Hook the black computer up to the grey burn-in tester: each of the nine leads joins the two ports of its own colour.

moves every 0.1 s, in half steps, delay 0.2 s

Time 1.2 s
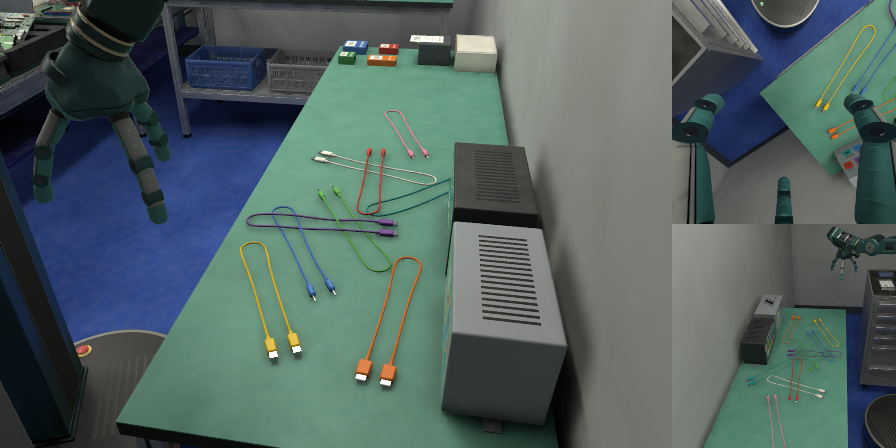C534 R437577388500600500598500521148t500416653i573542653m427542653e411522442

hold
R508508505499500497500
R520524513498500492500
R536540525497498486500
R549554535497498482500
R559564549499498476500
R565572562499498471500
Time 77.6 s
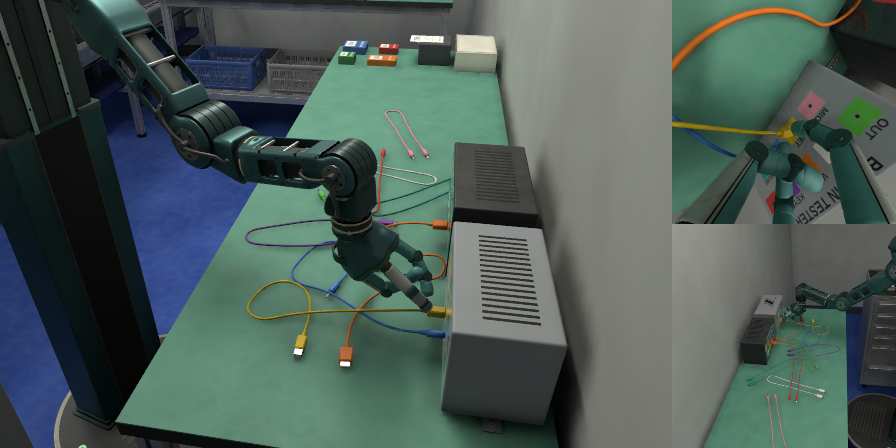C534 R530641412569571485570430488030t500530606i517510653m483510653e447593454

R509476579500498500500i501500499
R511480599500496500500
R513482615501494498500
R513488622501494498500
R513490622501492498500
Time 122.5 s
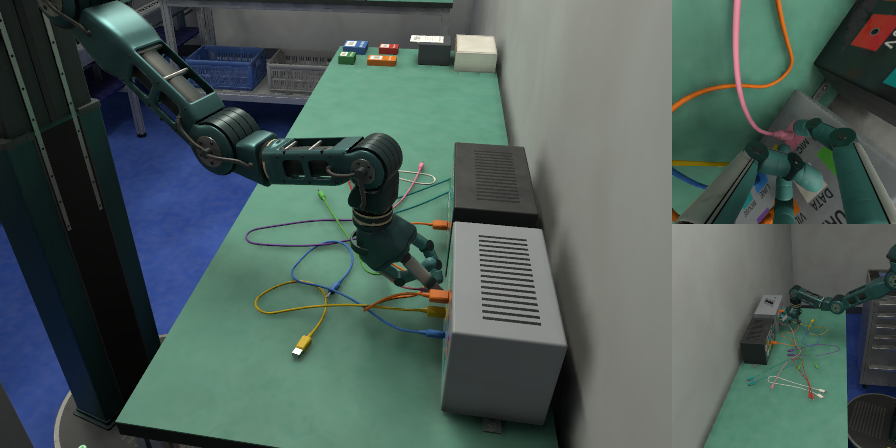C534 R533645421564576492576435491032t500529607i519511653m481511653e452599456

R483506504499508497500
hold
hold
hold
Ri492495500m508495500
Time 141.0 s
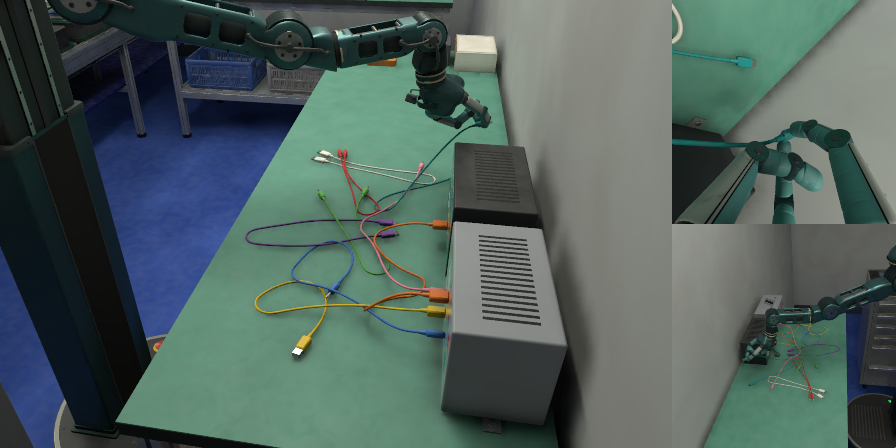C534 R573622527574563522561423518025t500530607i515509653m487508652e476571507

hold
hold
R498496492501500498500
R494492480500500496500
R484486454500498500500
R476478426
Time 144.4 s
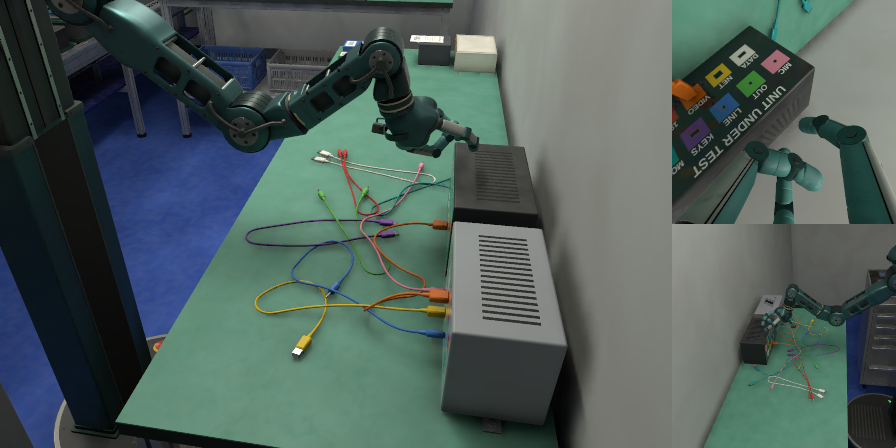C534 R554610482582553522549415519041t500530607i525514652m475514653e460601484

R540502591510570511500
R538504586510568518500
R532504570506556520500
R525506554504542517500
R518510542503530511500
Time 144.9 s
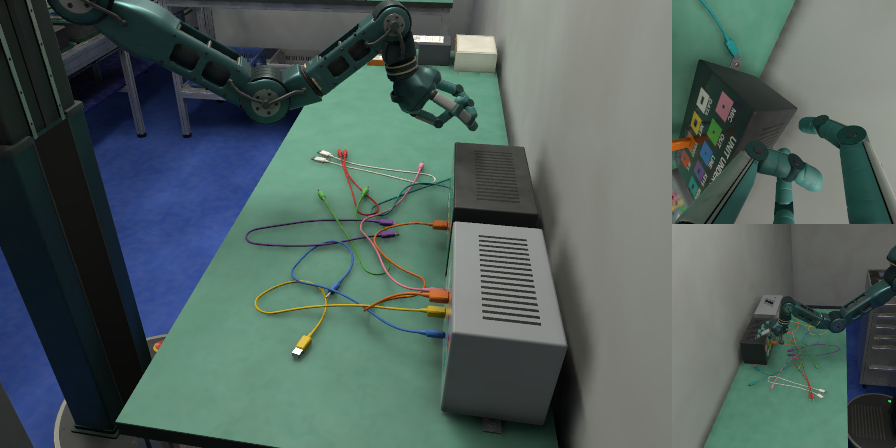C534 R562610504577560478557420482041t500530607i525514652m475514653e470586506

R515512533503518507500
R509510520
R503506507500502500500
R500502500500500500500
hold
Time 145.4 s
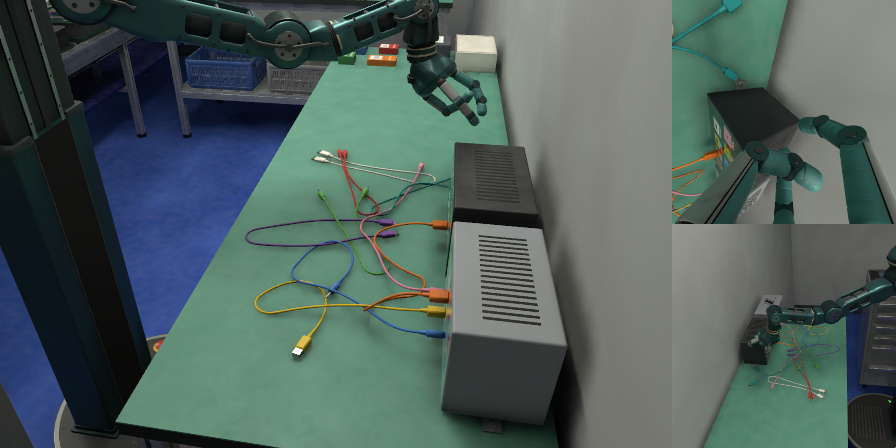C534 R566613513566566464558424469041t500530607i525514652m475514653e475572513

hold
R498506499
R500516500e500518500
R500528500e500530500
R500540500e500538500
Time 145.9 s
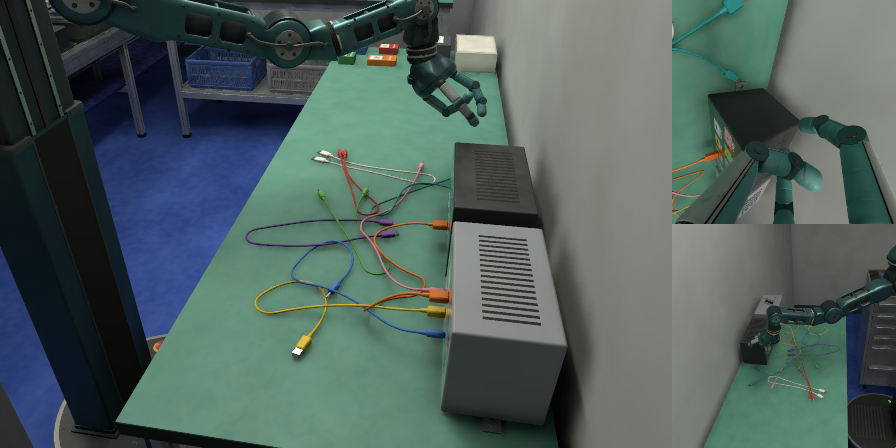C534 R566613513566566464558424469041t500530607i525514652m475514653e475572513

R501550498e498542499
R500550500e498544499
R500542500e500542500
R500542500e500542500
R500546496m497502500e499544497
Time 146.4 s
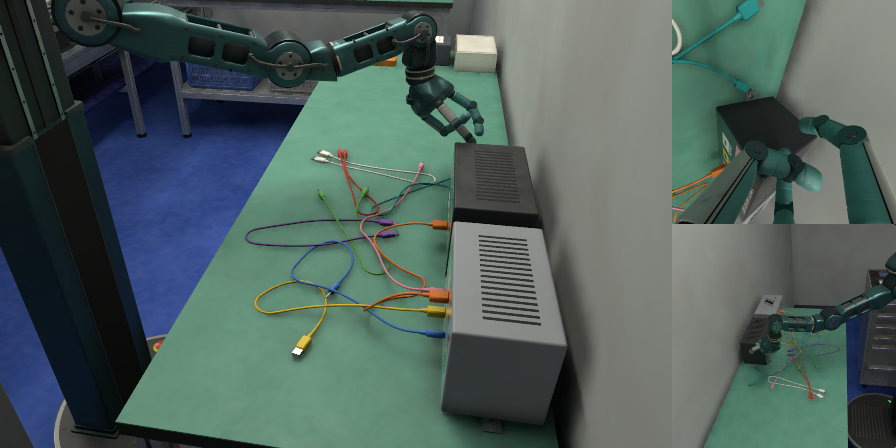C534 R566625514567565464557424469041t500530607i525514652m476514652e474584513

R500542493m494503500e499544497
R498540492m492505500e499544497
R500546488m491505501e499546494
R503544488m491505501e500546493
R504544486m494504502e501546491
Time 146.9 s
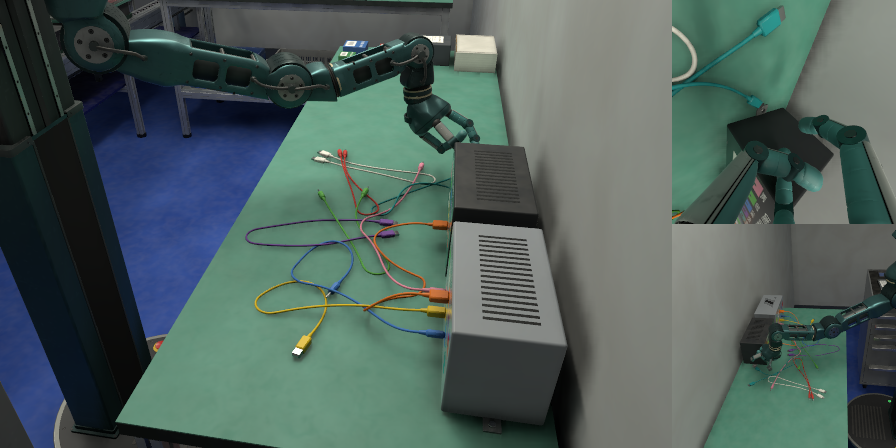C534 R566636515566565463558424470042t500530607i525514652m475514652e474593514

R502546485m497502501e501546491
R502540485m501500501e500544488
R502528485m504497500e502538489
Rm506496499e502524489
R505504489m506497498
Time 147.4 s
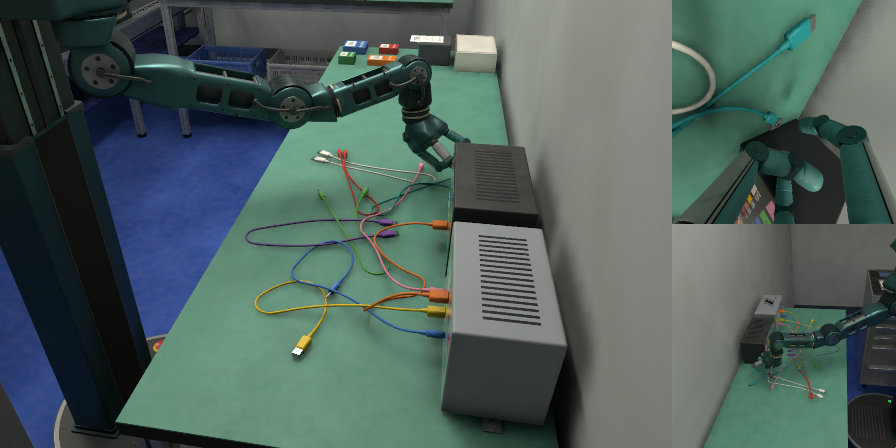C534 R566646515566565462558424470044t500530607i525514652m472516653e474604514

Rm503498498
Rm498501498
Rm492505500
Ri494496500m495503502
Rm496502504
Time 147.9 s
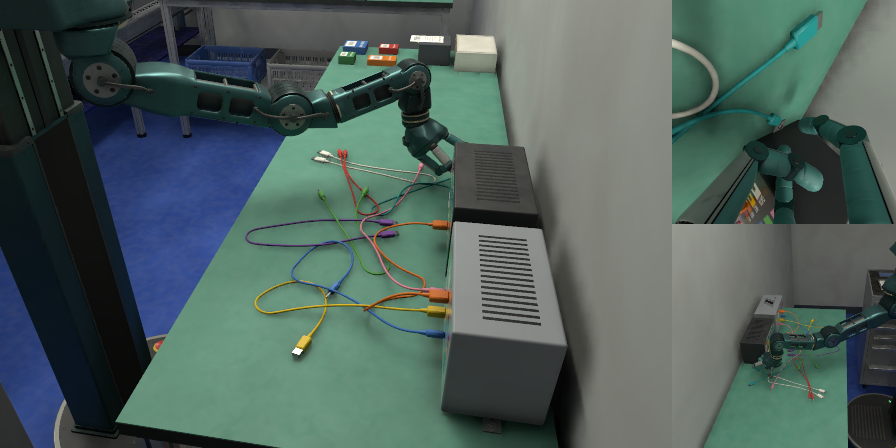C534 R566648514566565463557424469037t500530607i525514652m481511650e474607514

Rm503498503
Rm507496502
Rm509495501
Rm508495499
Rm504497497
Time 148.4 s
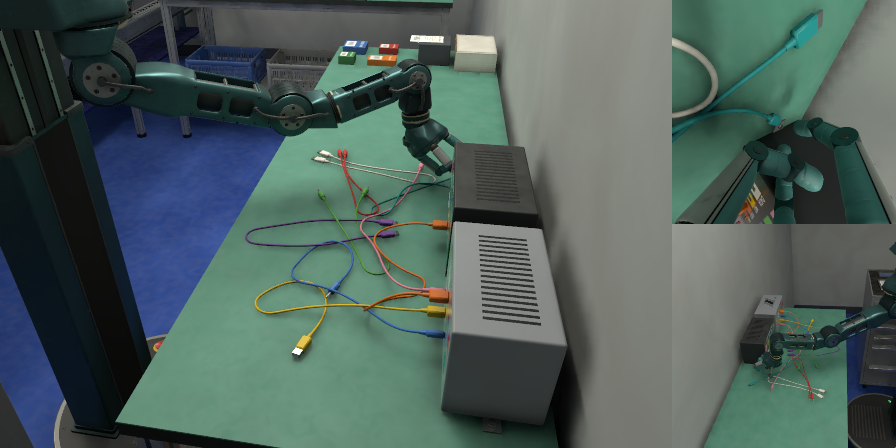C534 R566648514566565463557424469033t500530607i519511652m481511654e475607513

Rm498501497
R499500502m494503499
Rm492505500
Rm488507502
Rm486508502
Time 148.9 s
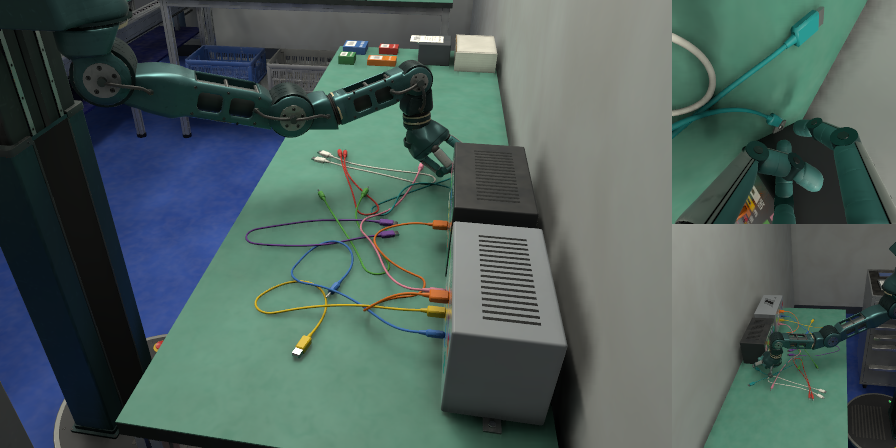C534 R566648513566566464558424469029t500530607i519511652m485508651e475607513

Rm486508502
R498498492501502498500m488507502
R502510485500512496500m493504502
R507524481497518493500m499500501
R505534482499514494500m506496500
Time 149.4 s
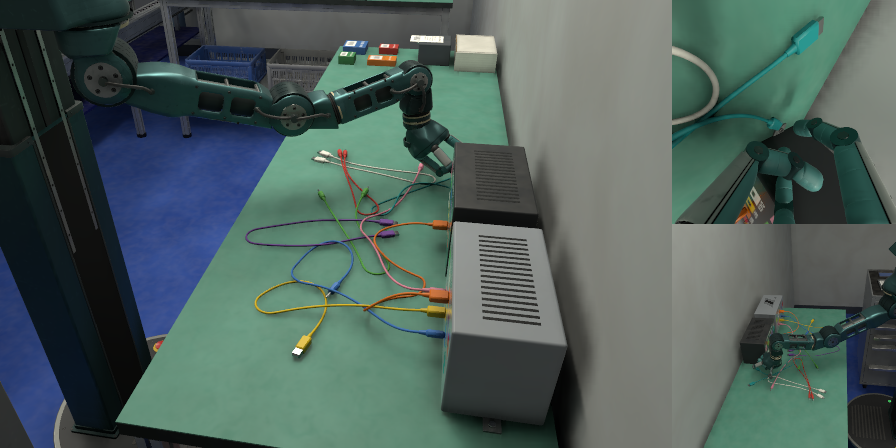C534 R566649515567565463557424469037t500530607i519511652m475514653e475606514

R502536485m510494499
R505530489
R504522493m505497499
R502512497
hold
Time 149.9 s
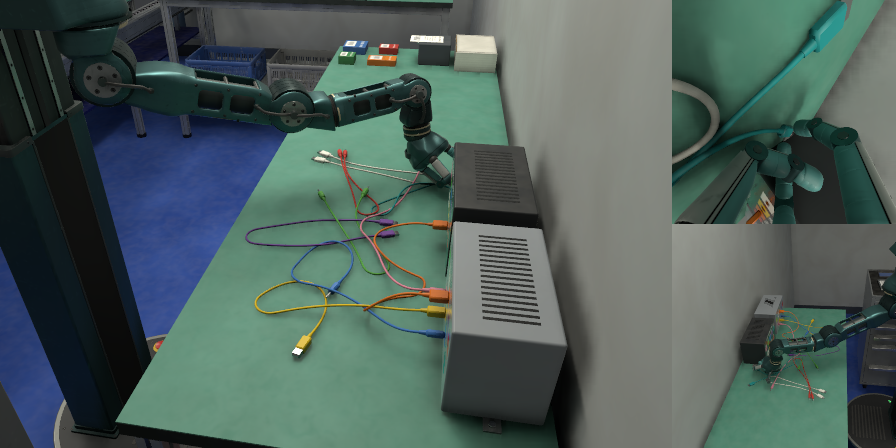C534 R567655512565562456552422466030t500530607i519511652m484509653e475605514

hold
Ri495497500m503498500
hold
Ri495497500
Ri492496499m501500500
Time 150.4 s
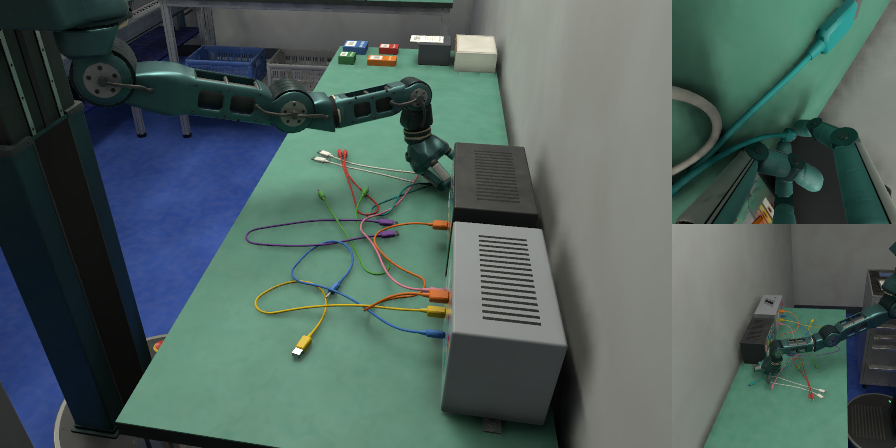C534 R567656512565562456551422465027t500530607i518510653m487507653e475605514

Ri490494498m500500499
Ri488493496m499501498
Ri487492494
Ri487492493m500500498
Ri488493492
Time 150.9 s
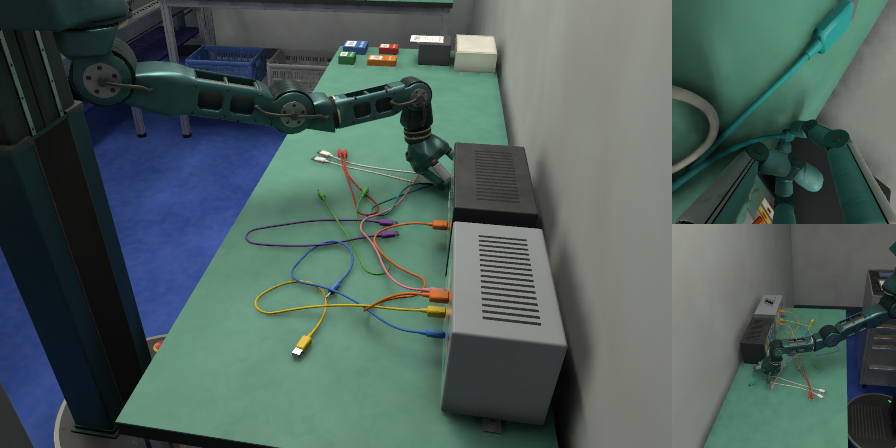C534 R567656512566562457551422465025t500530607i514508654m485508653e475605514

R496504495501500503500i490494493m502499499
R496504495i492495494m504498499
hold
hold
R499484497
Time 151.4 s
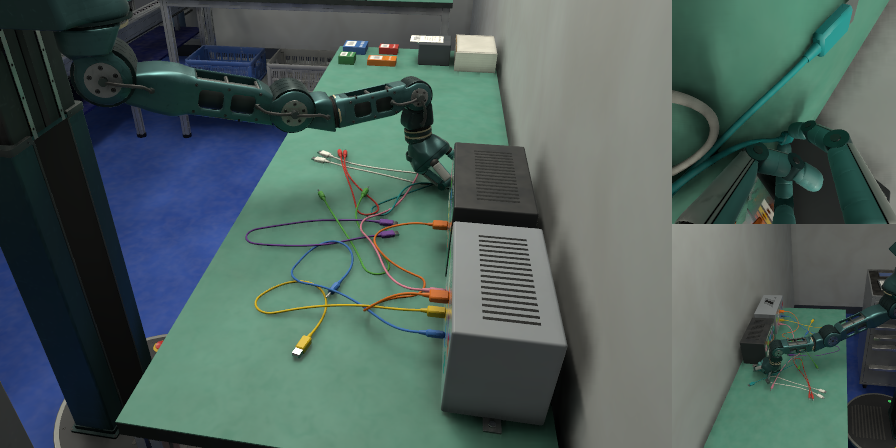C534 R567656512565563457552422465025t500530607i513508652m485509652e475605514

R500464500500498500500
R501448513501488498500
R502450527500476500500i502501502m502499500
R503468537500460500500
R505488541500448500500i506504504m499501501
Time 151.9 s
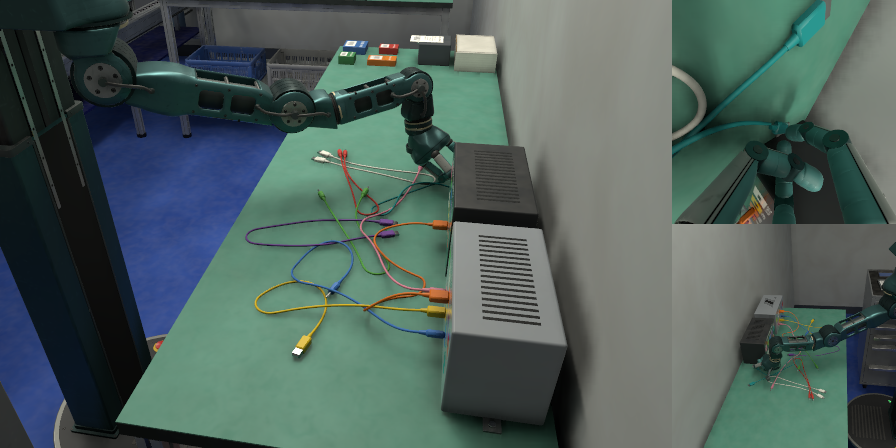C534 R567648514568563461554422468018t500530607i507504648m487507651e475606514

R503500525500464500500
hold
hold
Ri505503500m495503500
Ri512507500m488507500
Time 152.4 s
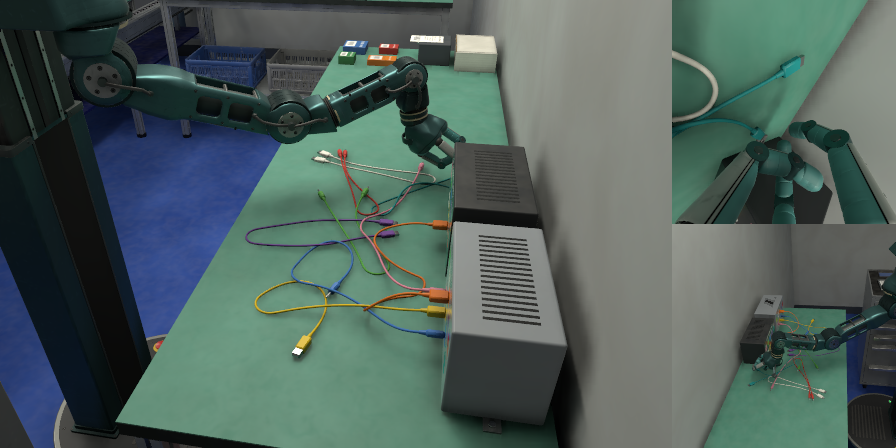C534 R568645521576563481561422484024t500530607i514508653m487508653e473611513

hold
hold
hold
hold
hold
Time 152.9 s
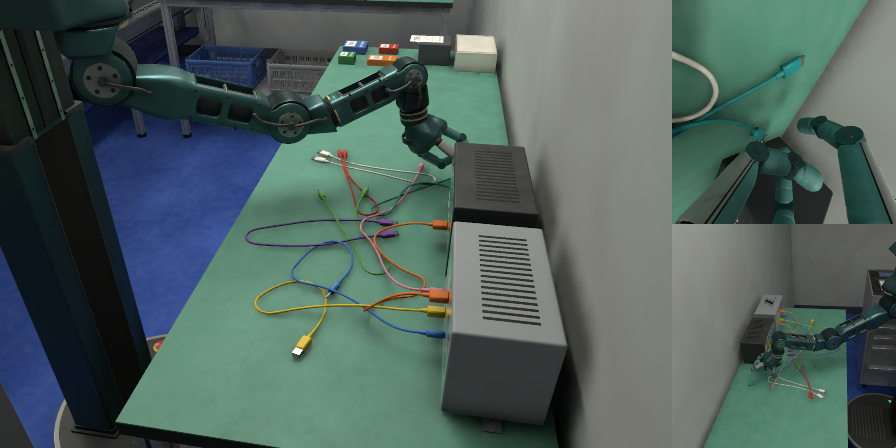C534 R568645521576563481561422484040t500530607i524514653m476514653e473611513

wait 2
R484484507
R471472512500496500500
R479476522500476500500
R498486529500452500500
R516494534500436500500
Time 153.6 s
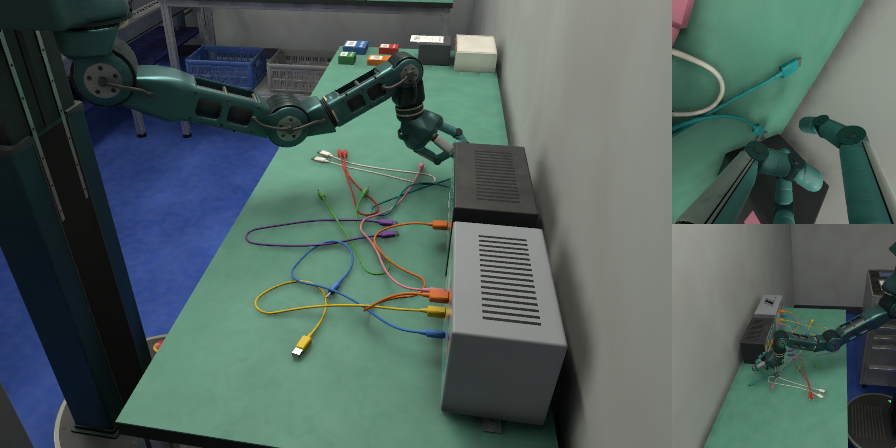C534 R565642523576563482561422485042t500530607i525515653m475515653e472613514

R526502538499428502500
R526514533499436502500
R521526530500450500500
R512534519500472500500
R504534509
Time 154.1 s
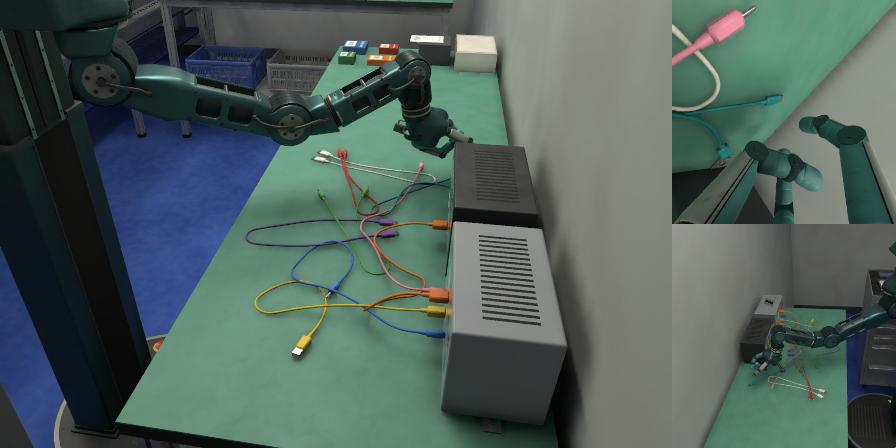C534 R569643534572563528559423523042t500530607i525515653m475515653e476607509

R501522503
hold
hold
hold
Ri493496500m507496500
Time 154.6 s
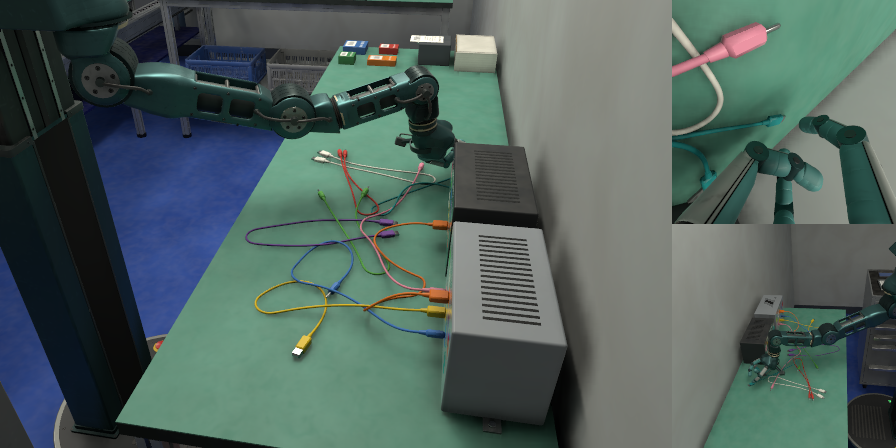C534 R570648536570563533557423527042t500530607i525515653m475515653e476606509

hold
hold
hold
hold
hold
hold
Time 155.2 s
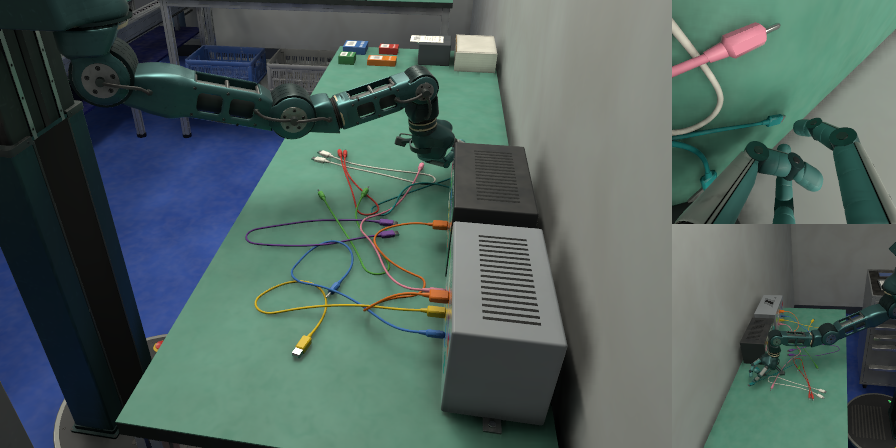C534 R570648536570563533557423527032t500530607i519511653m481511653e476606509

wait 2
R503514499501498498500
R507528500
R506534499
R503528499
R498524499
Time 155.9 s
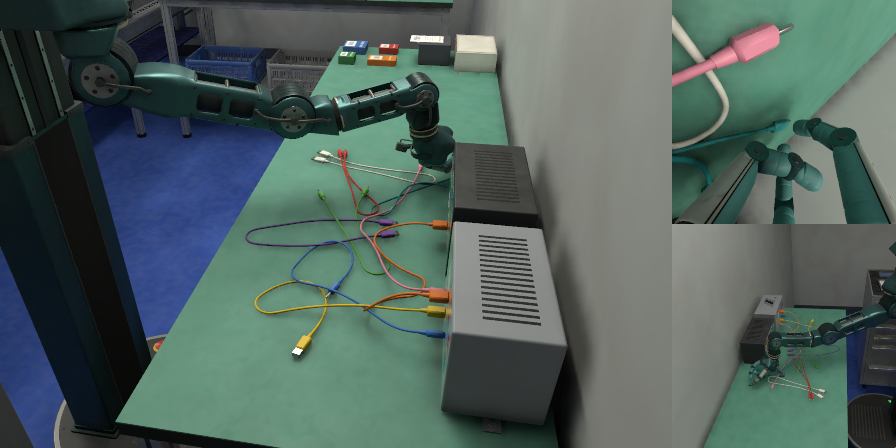C534 R571652536570563534556422527032t500530607i519511653m481511653e476606509

R497516501
R500508500
hold
hold
R502504501
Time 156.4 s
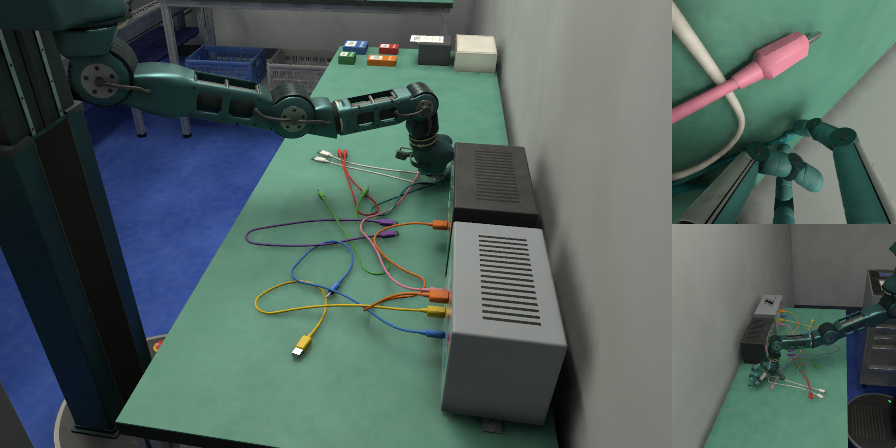C534 R571656536570563534556422527032t500530607i519511653m481511653e476605509

hold
R500504500
hold
hold
R500506500
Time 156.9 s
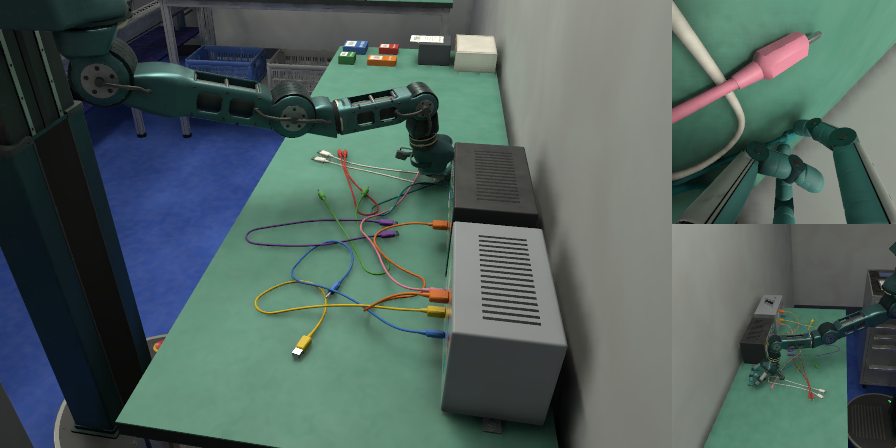C534 R571656536570563534556422527032t500530606i519511653m481511653e476605509

R502506501
hold
hold
Ri500500499
hold
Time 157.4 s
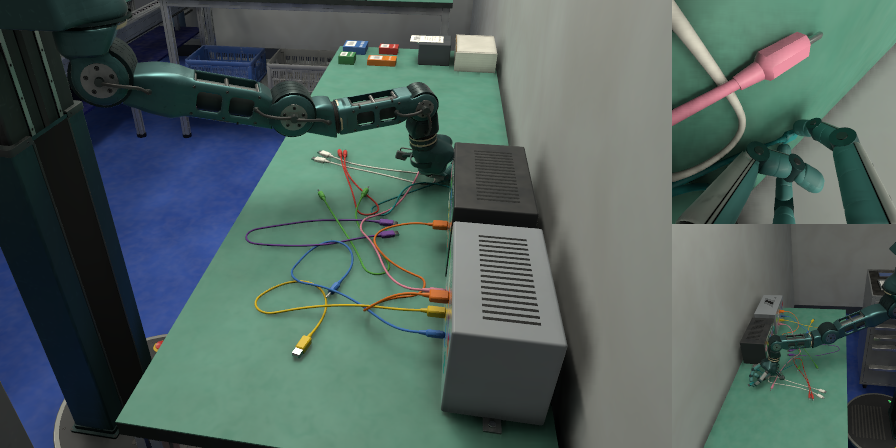C534 R571657536570563534557422527032t500531606i518511652m481511653e476605509

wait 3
R502504501
R502502501m500500499
hold
Ri500500501
Rm500500501
hold
Ri495497500m505497501
Rm505497500
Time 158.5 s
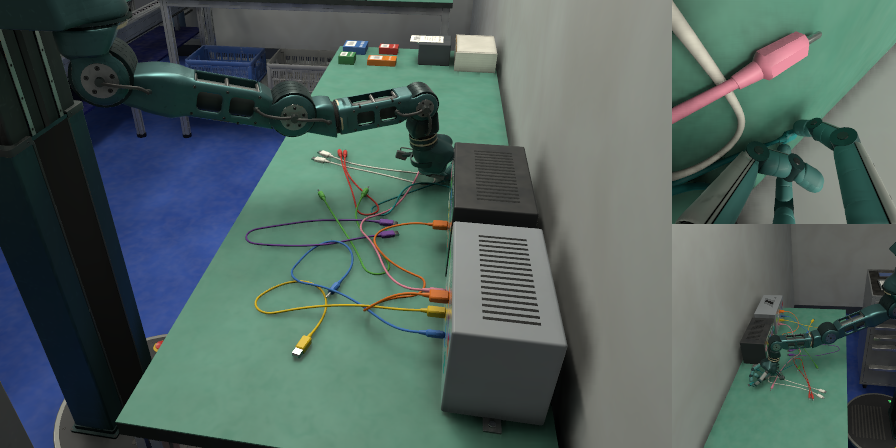C534 R571657536570563534557422527032t500530606i519511653m481511652e476605509

Rm505497499
Ri494497499m507496498
Ri493496498m508495497
Ri492495497m509495496
Ri491495496m509495496
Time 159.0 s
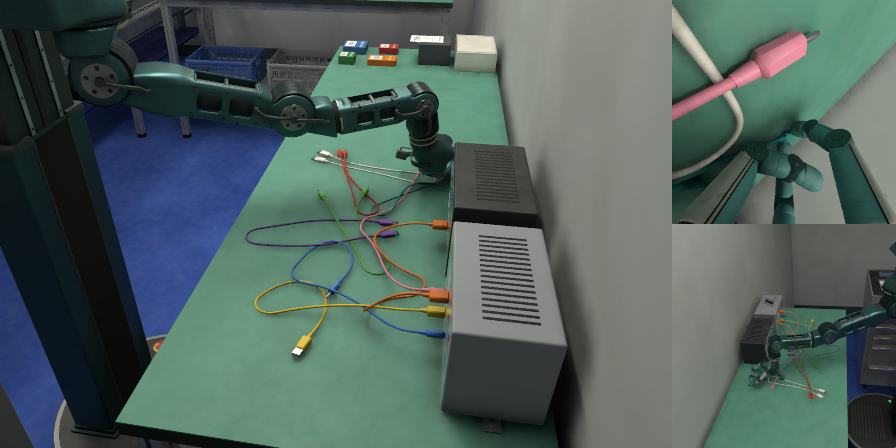C534 R571656536570562534556422527026t500530607i515509654m485508653e476605509

Ri491495495m510494495
Ri491495494
hold
hold
R497502501i499500500m500500499
R498490499e500486500
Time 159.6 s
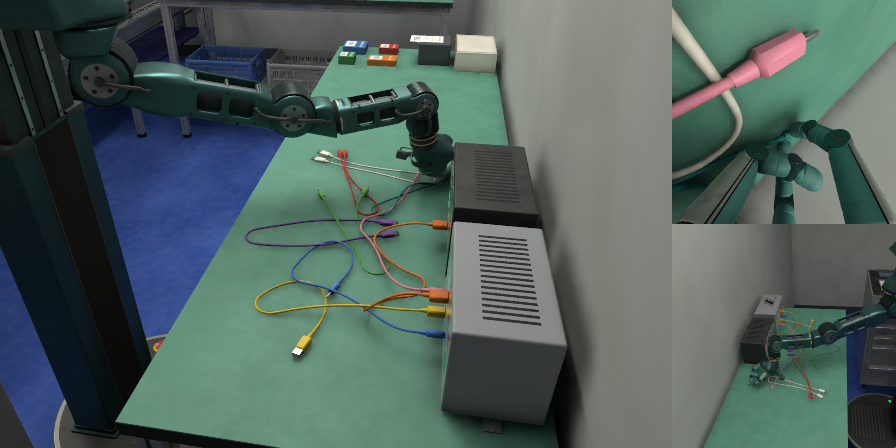C534 R572656536570562534556422527025t500530607i514508652m486508653e476605509

R500472500m501500498e500464500
R500452500i497499500m502499498e500456500
R497446501i496498499m504498498e500458500
R500448500i495497499m505497499e500456500
R502454501e500458500
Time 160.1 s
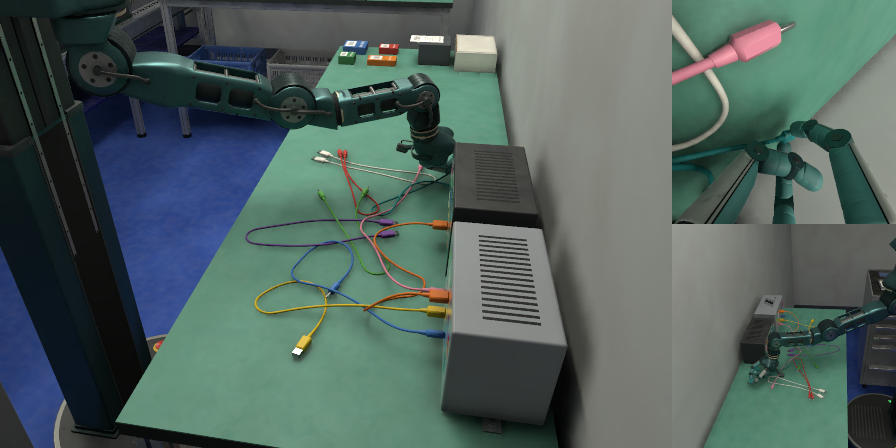C534 R571649536570563534556422527026t500530607i515509653m485509652e476597509

R500458500e500460500
R500464500e500458500
R500478500i499499497m501499499e500462500
Ri499499496
Ri499500496m502499499
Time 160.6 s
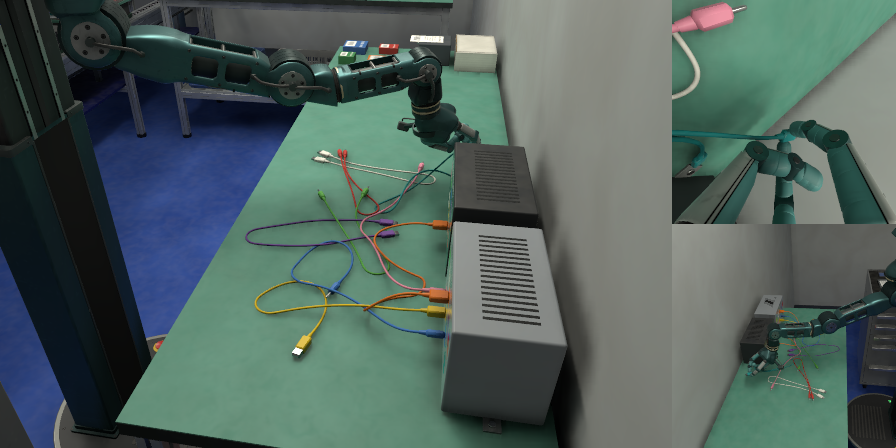C534 R571638536570563534556422527025t500530607i514508654m486508653e476588509

Ri498499496m503498499
Ri496498498m504498499
Ri495497500m505497499
hold
R499492497
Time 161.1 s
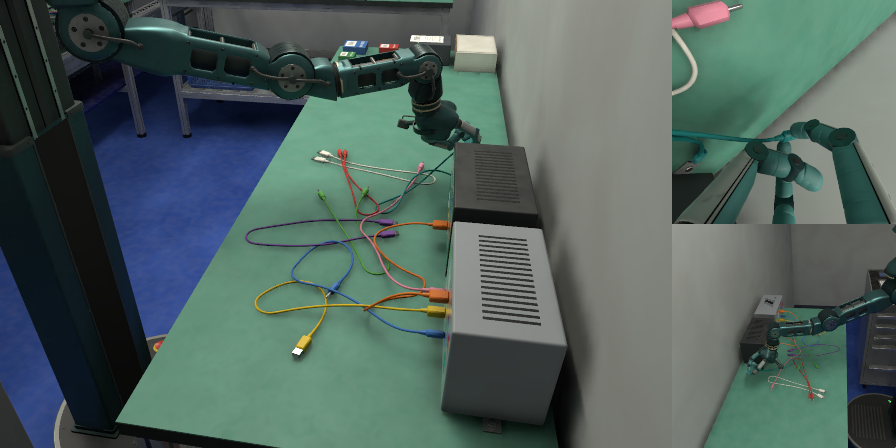C534 R571637536570563534556422527026t500530607i515509650m486508653e476585509

R497482493500500496500
R490456482499510497500
R482428472499526502500
R477418465501546503500
R472426461502562501500
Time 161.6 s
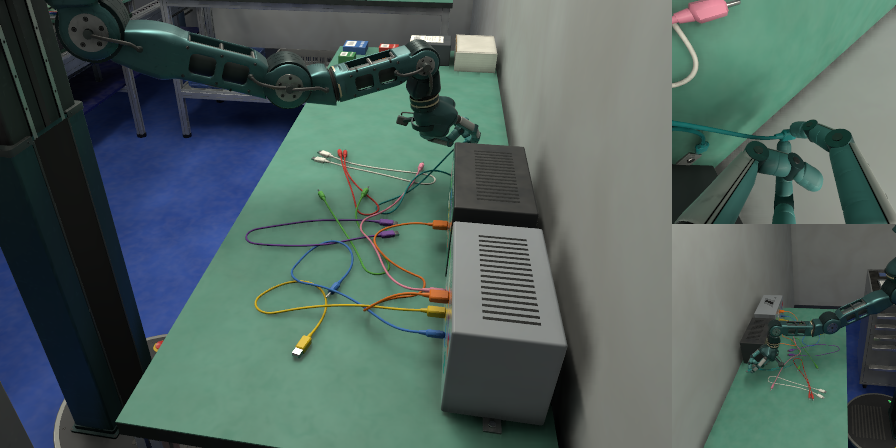C534 R570632534572562532556421526025t500530607i515508652m486508654e474591508

R472446459502570497500
R474466458502574494500
R478480460500574496500
R481488459501572498500
R482492458502572501500
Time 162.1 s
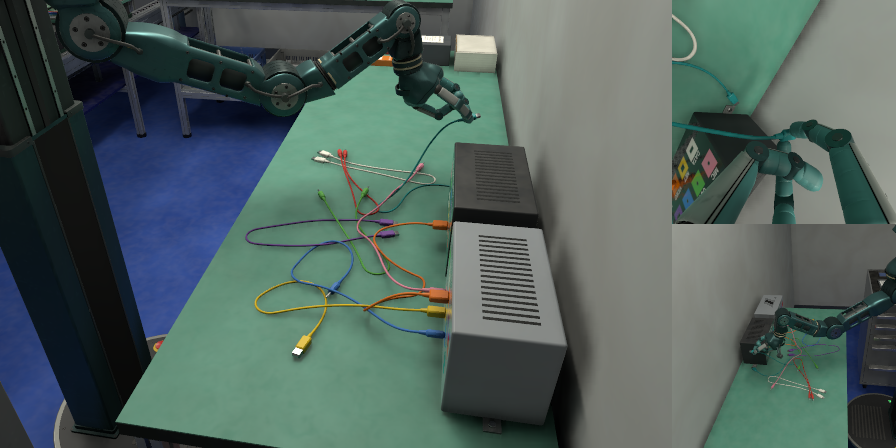C534 R563615521578560484559420486025t500530607i515508652m486508654e471595513

R483496456501572506500
R485500460500566507500
R487504461501554503500
R488514466502534501500
R490526475502516501500
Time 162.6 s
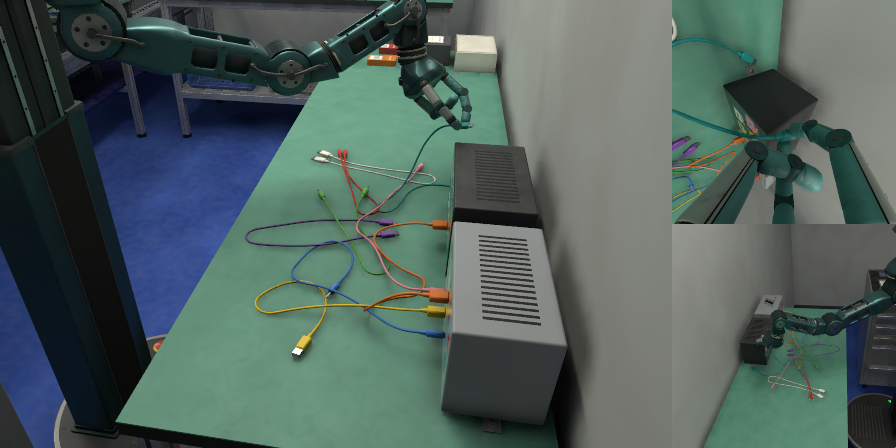C534 R558614508551562440540422453025t500530607i515508652m486508654e475582516

R494526487
R498520496
R500514500
R500516500i499499500m500500498
R500516500i498499500m501500497
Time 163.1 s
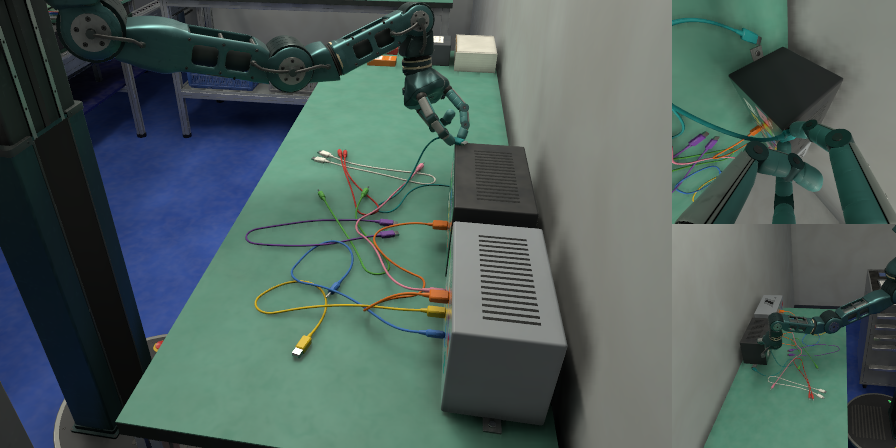C534 R556619504543563435535422448025t500530607i515508652m486508654e475585515

R500516500i496498500
Ri494497499m503498497
R500512496i492495498m504498498
Ri490494497m504498500
R500512493i489494496m504498502
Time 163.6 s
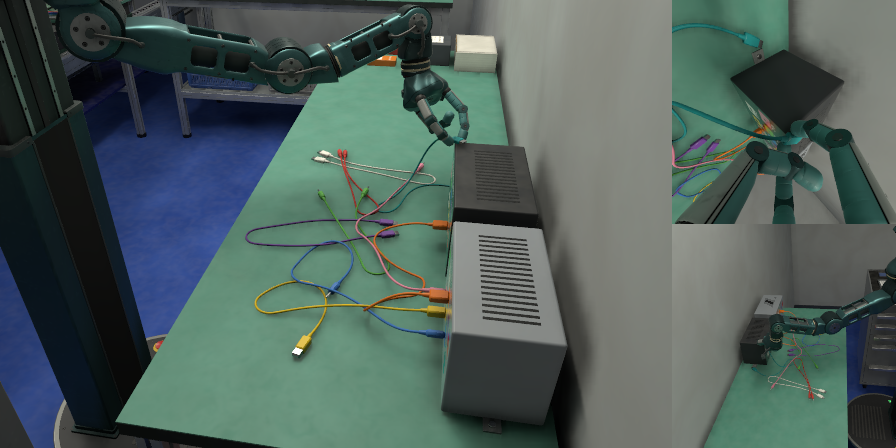C534 R556620505544562435534422448026t500530607i516509654m486508651e475585515

R501502498500500500500i488493494m505497502
Ri487493492m505497502
Ri489494492m506497499
Ri491495493m508495496
Ri493496494m506496495
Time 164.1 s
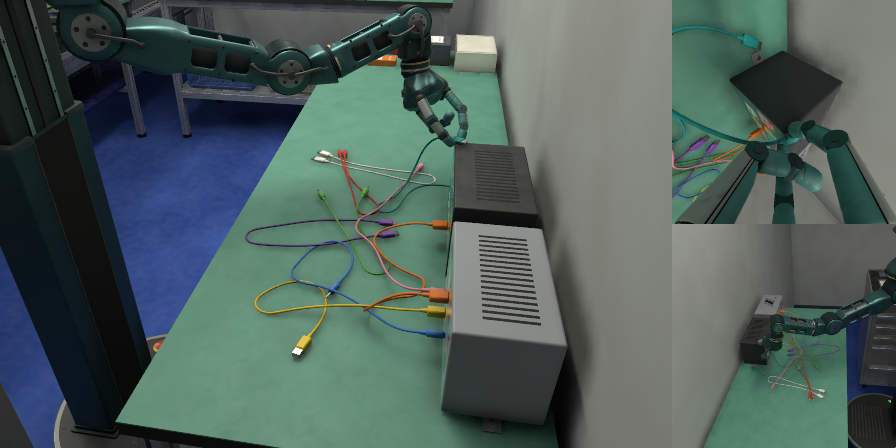C534 R556620505545562436534421448025t500530607i512507652m484509656e474586515

Ri493496497m500500497
R501502498i483490491m518489490
Rm521488488
Rm521488488
Rm521488488
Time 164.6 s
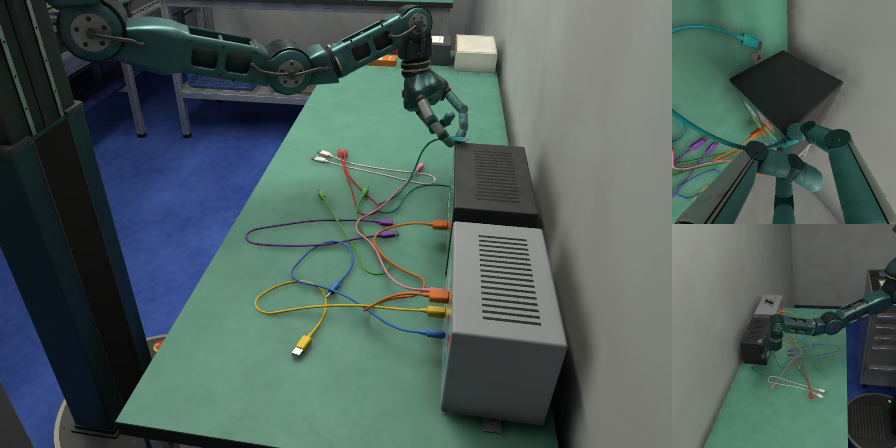C534 R556620505545562436534421448025t500530607i511506650m483510654e474586515

hold
hold
hold
hold
Ri483490490
hold
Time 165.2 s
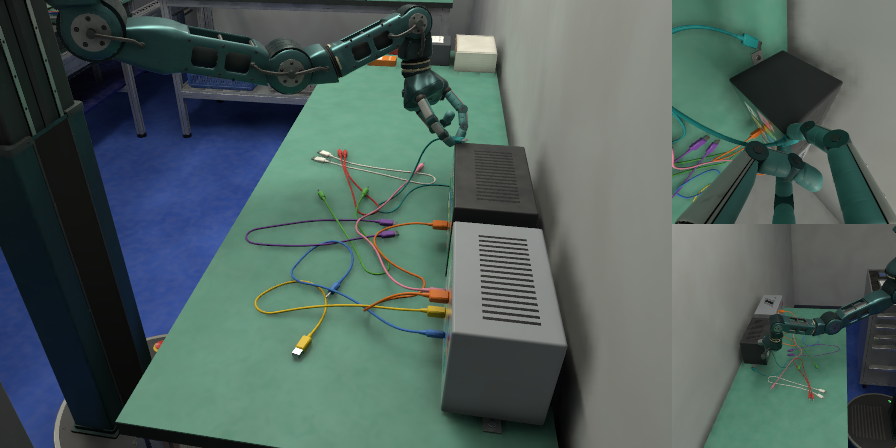C534 R556620505545562436534422448024t500530607i511507651m485509654e474586515

hold
R498502499500500500500
R491494504501500491500
R481486507501500479500
R477480500501500468500
R476478485502498459500
R470470450496494457500
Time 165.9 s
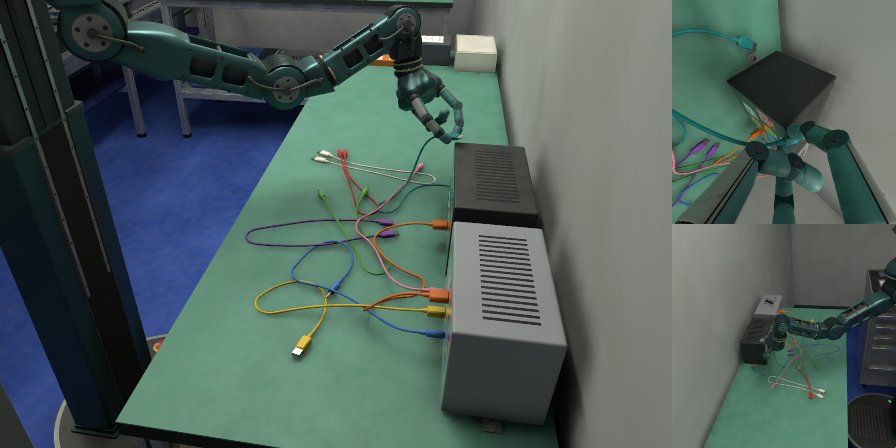C534 R553617505553556436522418447024t500530607i511507651m485509654e469599515

R462460410491490461500
R459460385487486473500
R461466378482484484500
R463476378478482493500
R465484376478482501500
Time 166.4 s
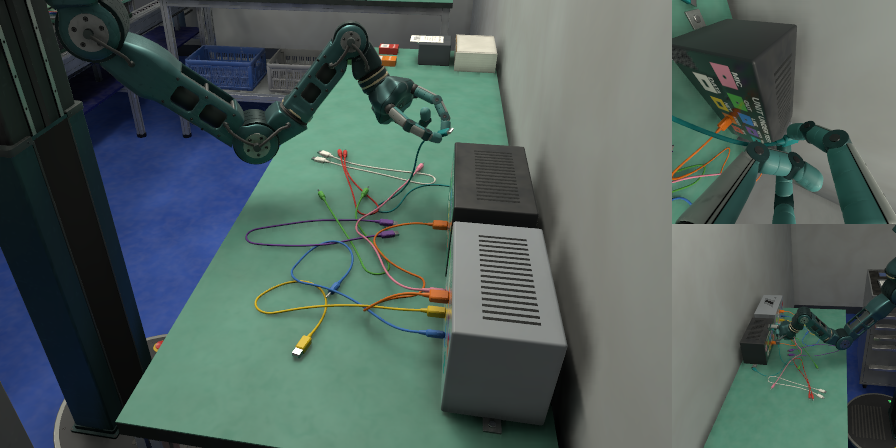C534 R544608481574532441503410456024t500530607i511507651m485509654e456620501

R465492376478484505500
R463498375478484505500
R463506375479482508500
R463516375479482511500
R465526376481484512500
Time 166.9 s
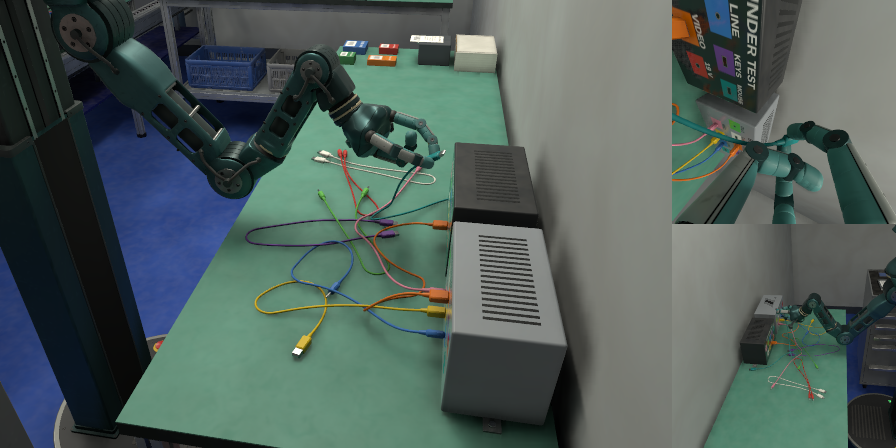C534 R534606447583523449512404476023t500530607i511507651m485509654e448627481

R465534379483484513500
R466546384486484515500
R468558390490486520500
R470568398495486523500
R474574406500486526500
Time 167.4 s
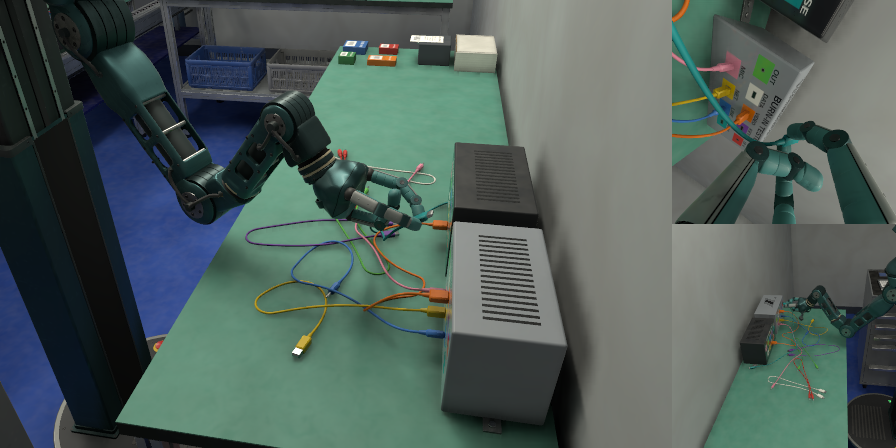C534 R524617415586529459528404493024t500530607i511507651m485509654e439628464

R480580412509488531500
R487584416516492534500
R499578431521496534500
R510566447524498534500
R516546467518498523500
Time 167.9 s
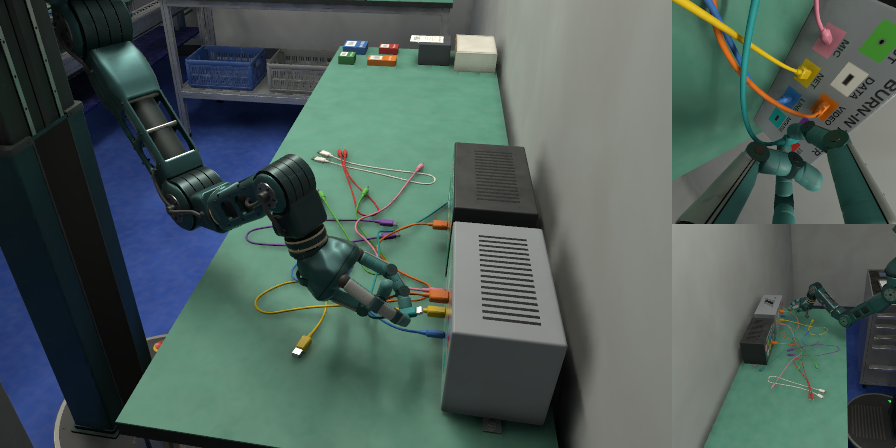C534 R520640391578556472555417488024t500530607i512507651m485509654e441618448

R521530482509500513500
R514516492
R506504499
hold
hold
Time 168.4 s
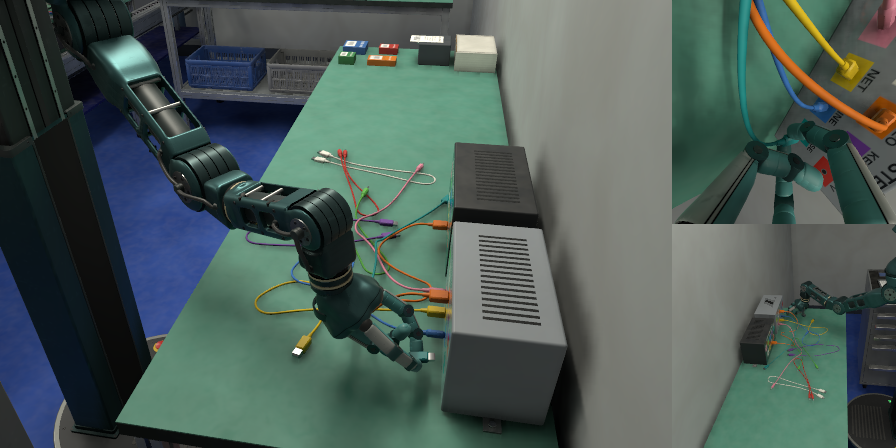C534 R523647386571566478564425482024t500530607i512507651m485509654e447606442

hold
hold
hold
R501500503
hold
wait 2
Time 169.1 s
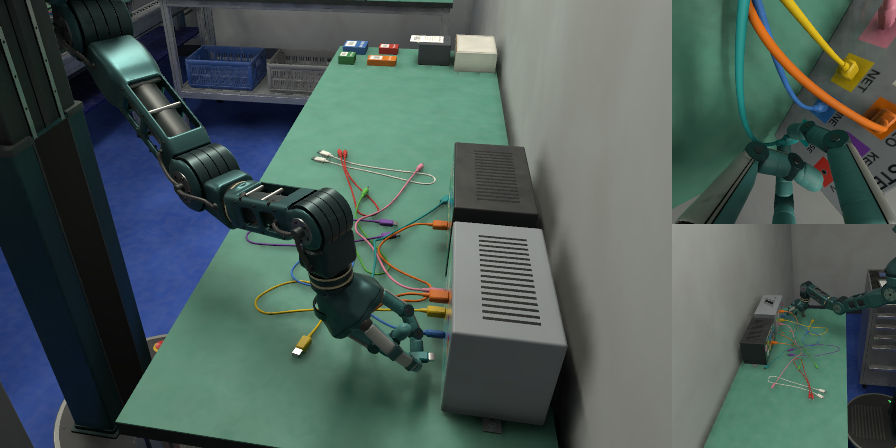C534 R523647387571566478564425482024t500530607i512507651m485509654e447606442

R508498495501494506500
R514496492503488511500
R515496495502492508500
R511498497
R507500497
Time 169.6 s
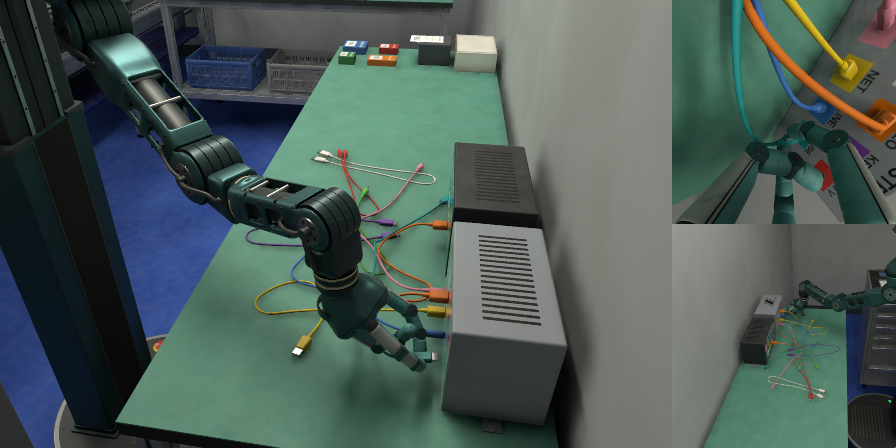C534 R525647386569570482568428484024t500530607i512507651m485509654e451598439

R505498496
R504500500
R505498503
R506498502
R508500498500498500500
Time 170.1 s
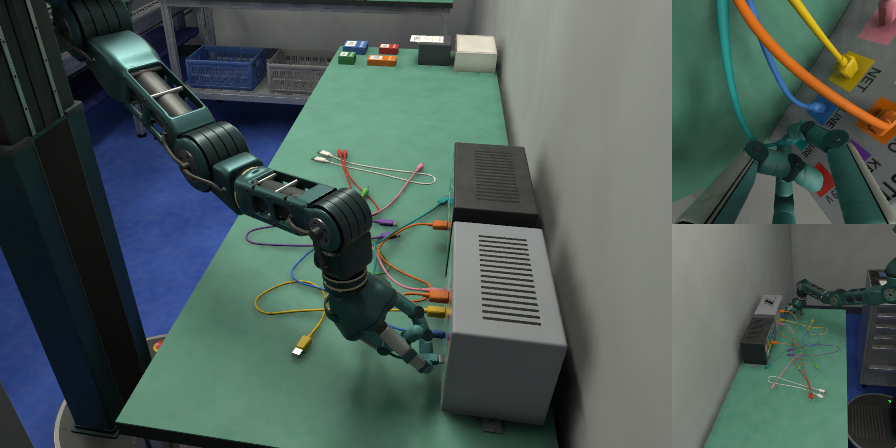C534 R527647385569571482569429484023t500530607i511507651m485509654e452595439

R508498498
R509498501
hold
R511498502
hold
